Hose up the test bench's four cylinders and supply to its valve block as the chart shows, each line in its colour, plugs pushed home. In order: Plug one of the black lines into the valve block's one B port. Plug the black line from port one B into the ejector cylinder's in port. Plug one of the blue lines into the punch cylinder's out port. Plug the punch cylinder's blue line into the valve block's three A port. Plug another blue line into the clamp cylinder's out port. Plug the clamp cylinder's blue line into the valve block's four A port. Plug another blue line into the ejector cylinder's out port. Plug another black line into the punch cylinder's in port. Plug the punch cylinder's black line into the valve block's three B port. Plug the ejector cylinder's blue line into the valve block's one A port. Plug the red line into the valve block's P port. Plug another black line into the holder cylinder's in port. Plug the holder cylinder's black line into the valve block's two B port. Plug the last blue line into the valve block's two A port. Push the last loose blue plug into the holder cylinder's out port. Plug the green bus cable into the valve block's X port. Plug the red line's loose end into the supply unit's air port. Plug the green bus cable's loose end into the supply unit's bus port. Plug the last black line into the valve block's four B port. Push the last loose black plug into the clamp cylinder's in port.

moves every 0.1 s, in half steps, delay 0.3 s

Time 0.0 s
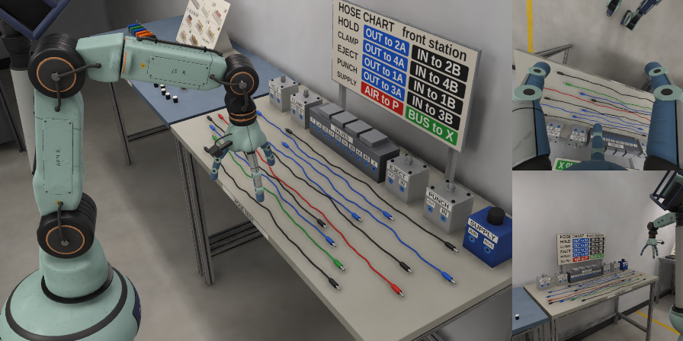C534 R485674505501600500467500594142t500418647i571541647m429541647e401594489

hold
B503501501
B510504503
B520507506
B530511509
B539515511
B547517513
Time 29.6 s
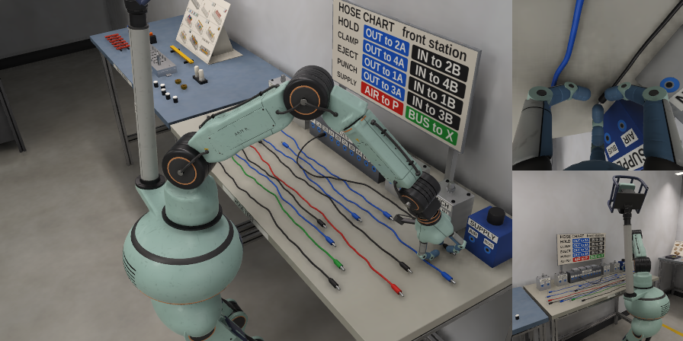C534 R608747513539591517580458542023t500480633i517510632m484510632e522634525

R500466504479498523500
R500472502477498525500
R498476502477498525500
R496476502477498523500
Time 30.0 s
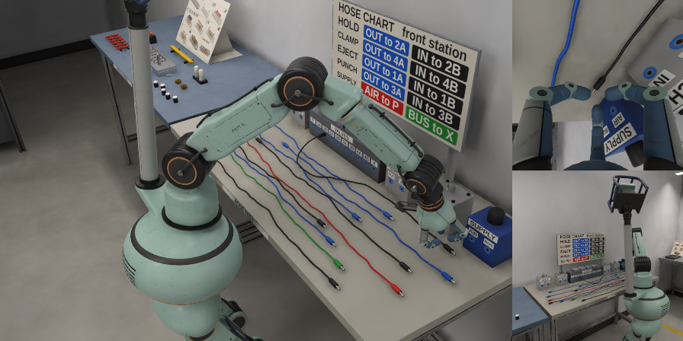C534 R607737514533594513582465545024t500480633i518510632m483510632e519629528

R498478502479498519500
R498484502486500516500
R500492500492500510500
hold
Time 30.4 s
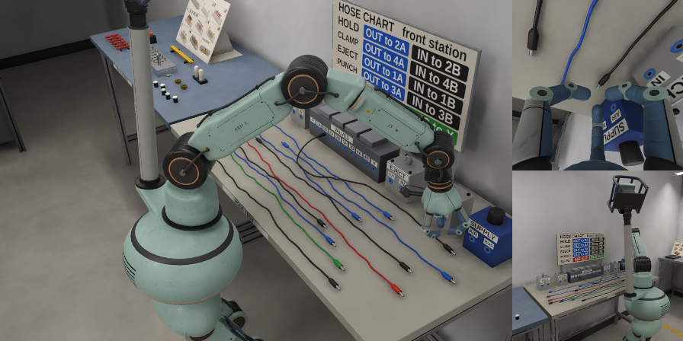C534 R606731514516599496586488550024t500480633i518510632m483510632e521631533

hold
hold
hold
hold
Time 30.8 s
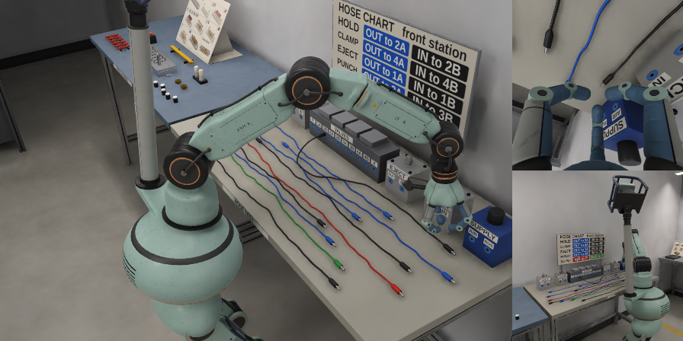C534 R606729513508599489586498551024t500480633i518510632m483510632e523633534

R498502502
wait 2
R502500500
hold
R500502500
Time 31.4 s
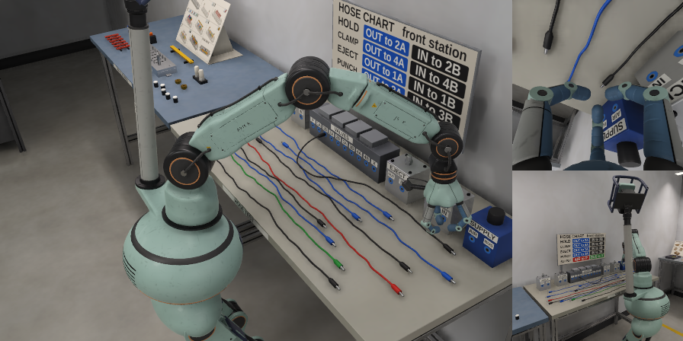C534 R606729514508599489586498551024t500480633i518510632m483510632e522633535

R504512506504500494500
R508524514510502486500
R511534520515502480500
R513540524519502477500
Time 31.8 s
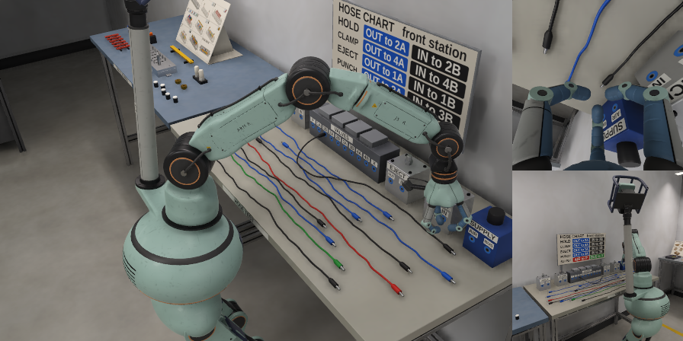C534 R606730514509599490586498551024t500480633i518510632m483510632e523633535

R513542524519502477500
R511540518517502479500
R508536512510502484500
R506532506506500492500
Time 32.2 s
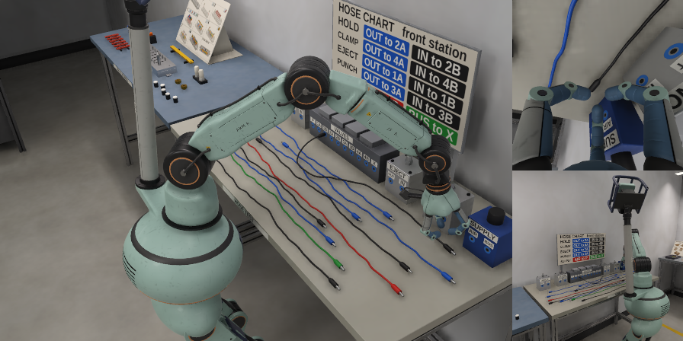C534 R609738519523597501585479548024t500480633i518510632m483510632e522632534

R502532504
R500530500
R500518500
R500506500
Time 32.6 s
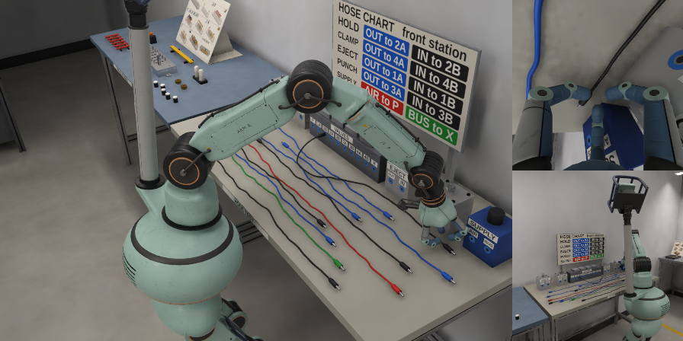C534 R611745522532594508583468546024t500480633i518510632m483510632e523634533

hold
hold
R494502506500494498500
R488500508500490498500t500498501
hold
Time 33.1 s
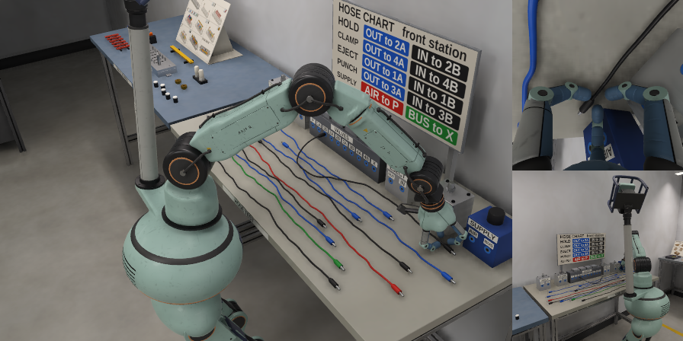C534 R611748522532594508583468546023t500481632i518510632m483510632e524636532

R498500502500498498500
hold
R500502500
R500502500502500500500t500504500i496498500m504498500
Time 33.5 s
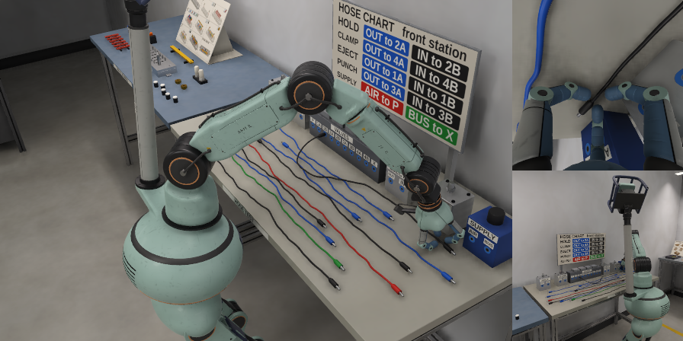C534 R610748523532594509581468549023t500481632i518510632m483510632e524635532

R500500500t500505500
R500500500502498502500i496498500m504498500
R502500502498498506500t500500499i499499499m501499499
R502500502494500512500t500502499i496498498m504498498
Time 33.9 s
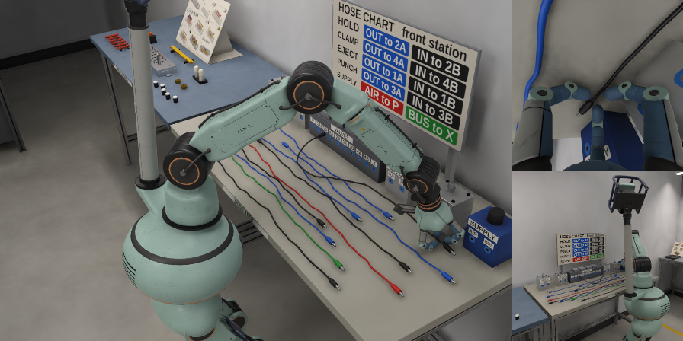C534 R610748523533594509580467550022t500481632i517510632m483510632e524635532

R502502500489502518500t500499500i501500500m500500501
R502504500489502518500t500501500i498499499m502499499
R502504500492500512500t500503499i496497498m504497498
R500504500t500504498i494497497m505497496
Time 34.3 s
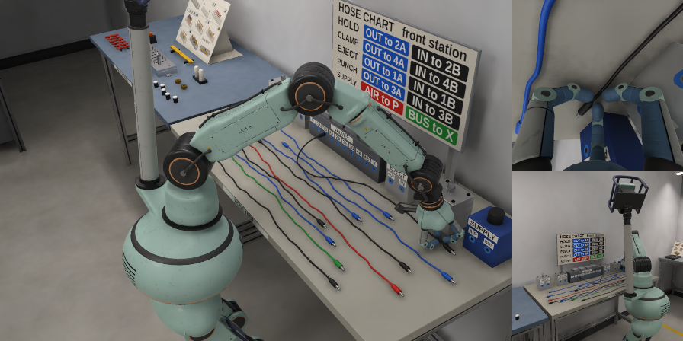C534 R610748523528596508581472551014t500485632i513508631m487507632e524636533

Rt500499501i502501502m499501501
Rt500498502i503502503m497502503
R500500500
Rm497501502
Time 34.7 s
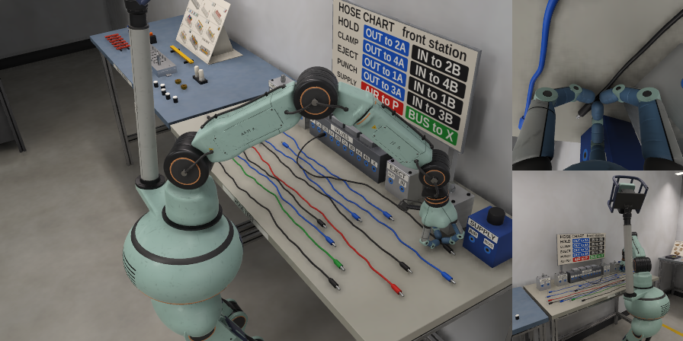C534 R610749523519598502584483552006t500488631i509505630m491505630e527639534

hold
hold
R500504498
R500508500m498501501
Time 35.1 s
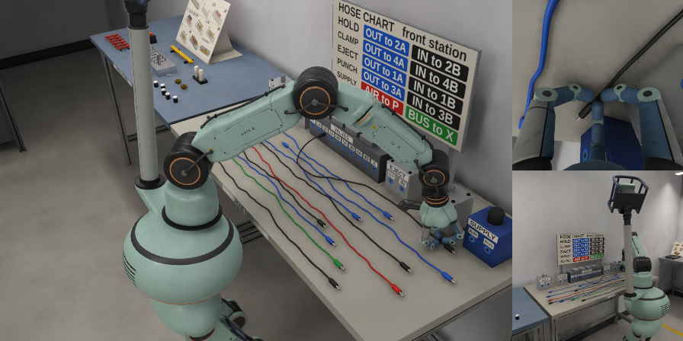C534 R610749523519598502584483552011t500486633i512507632m489507632e527639534

R500510500m498501502
R500500500m498501502
Rm498501502
hold
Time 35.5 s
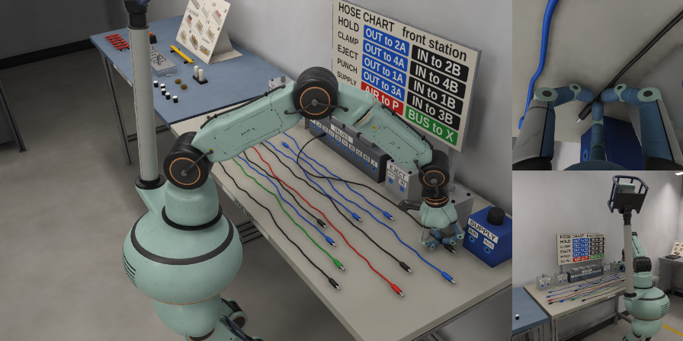C534 R610749523519598502584482552012t500486633i512507632m488507632e527639534

hold
hold
hold
R500502498500502500500t500505500i496497500m504497500
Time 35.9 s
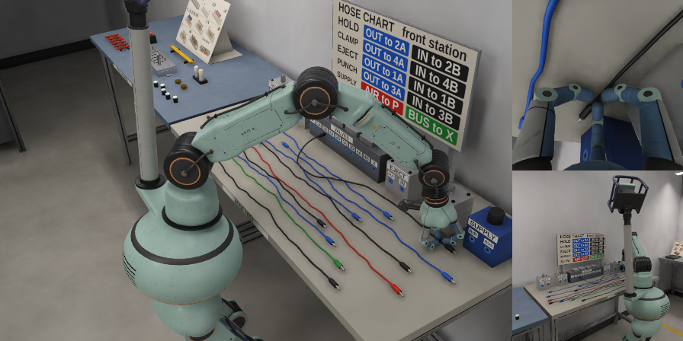C534 R609749523519598502584482552013t500486633i512507632m487507633e527639534

hold
R498504500498500500500t500505500m505497500
Rt500505500i500500499m506498499
R498506498500500500500t500505500m502500499
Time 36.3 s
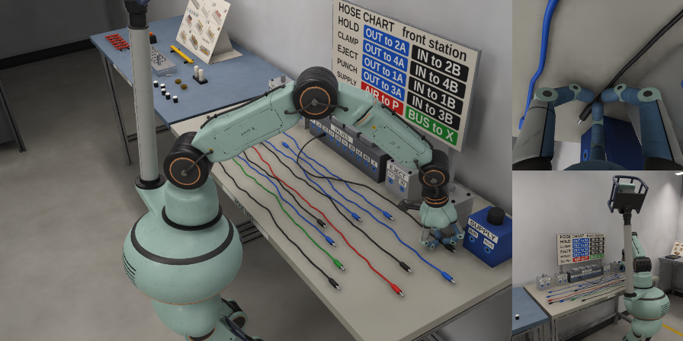C534 R609749523519598502584482551011t500487633i512507633m488507633e527639534

Rt500505500
Rt500505500
R500504500t500501499m502499498
Rt500502498i496497498m506497497
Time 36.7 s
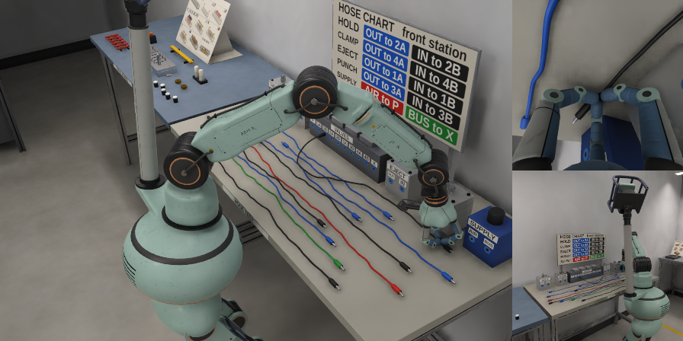C534 R609749523520598501584482551005t500494633i512507633m490505634e527639535

R500500500
R496482498t500502498
R492460496
R490452496i498498498
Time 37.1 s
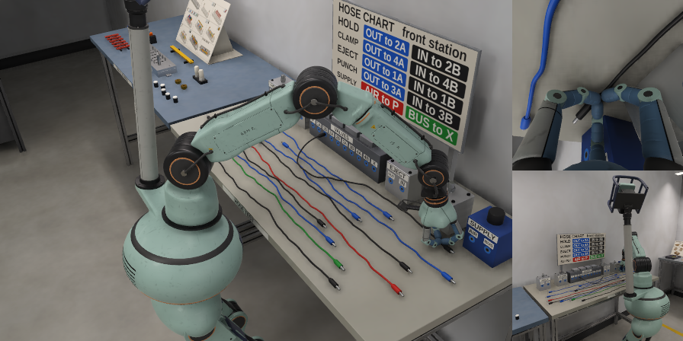C534 R609749523520598501584482551003t500496632i512507633m490505633e527639535

R492454496
R496474498i498499499
hold
R500500500i498499499
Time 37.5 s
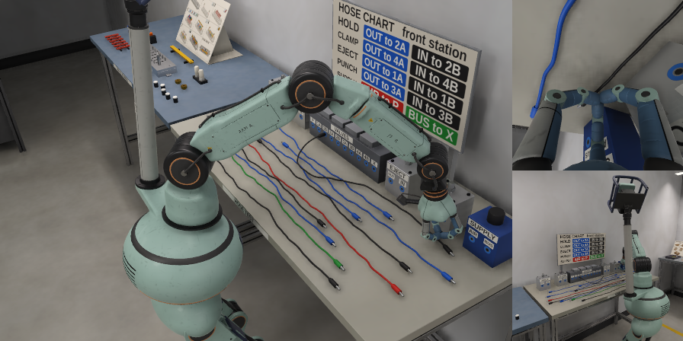C534 R608742522520598501584482551000t500496632i510506632m492505633e524634535

hold
Rt500502499i499499499m503498498
hold
R490500498496500504500t500501499
R472500491490502510500m503499498
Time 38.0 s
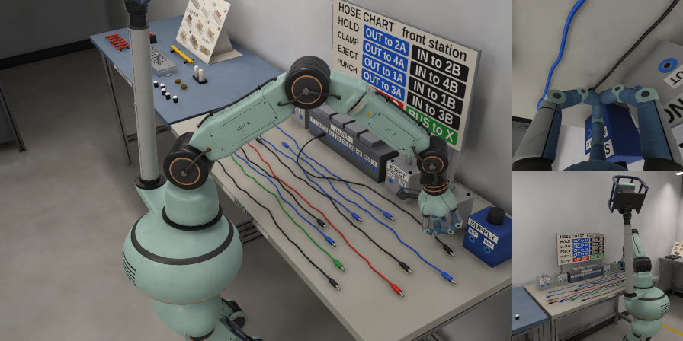C534 R607739522520598501584482551000t500496632i510506631m492505633e522632535

R462502489486504514500
R460506491483502517500
R466512497486502516500
R474520505t500501499m502499498
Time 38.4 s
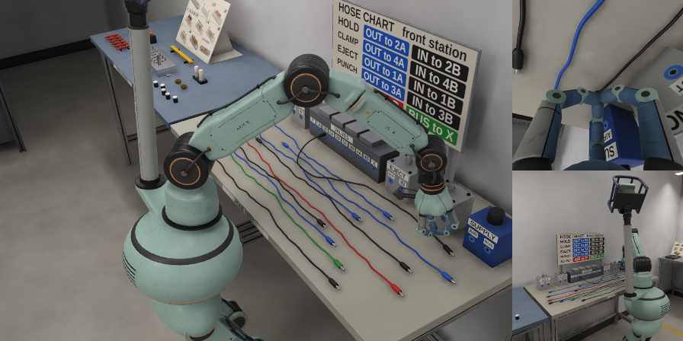C534 R603739520515599496585489551001t500496632i510506631m492505633e522631535

R482524513
R486526516
R487528518
R489528520
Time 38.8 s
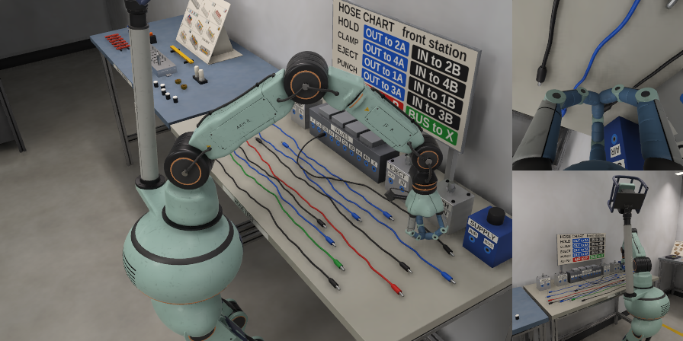C534 R596742520507599488586500550001t500496632i510505631m492505632e521631538

R494520516
R496510506
hold
hold
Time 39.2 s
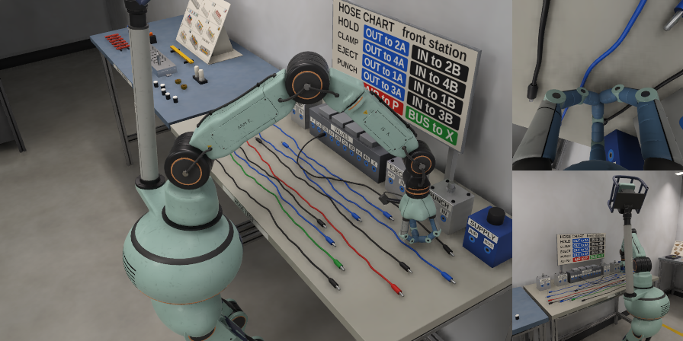C534 R594748524507599488586500550001t500496632i510505631m491505632e522632540

hold
hold
Rt500500499
R500498500
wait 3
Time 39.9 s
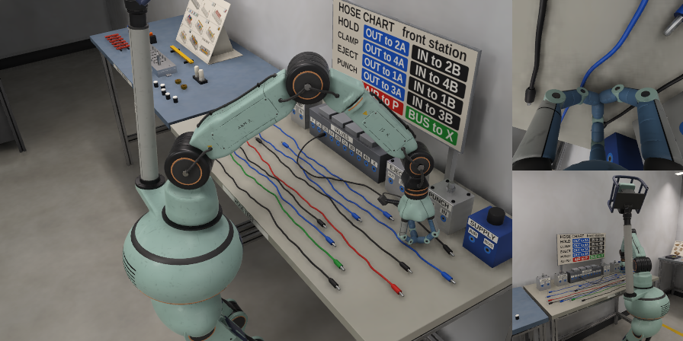C534 R593749524507599488586500550001t500496632i510505631m491505632e522632540

Rt500499500m501500499
R500498500t500493501i503502501m497503500
Rt500486501i506504501m492505500
Rt500486501i507504501m491506501
Ri505503501m493504501
hold
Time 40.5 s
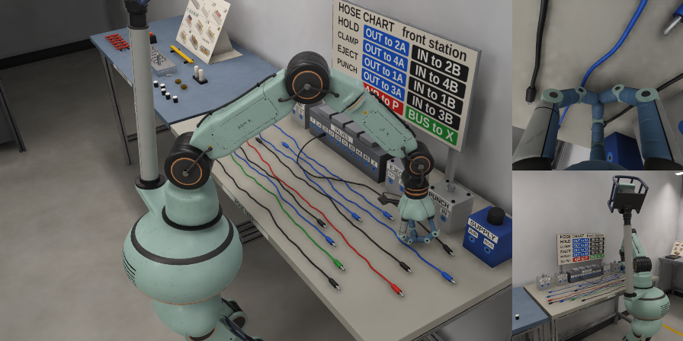C534 R593748524507599488586500550006t500491632i511506632m490507632e522632540

Rm499500500
hold
Rt500501500m501499500
R500498498
R502484498
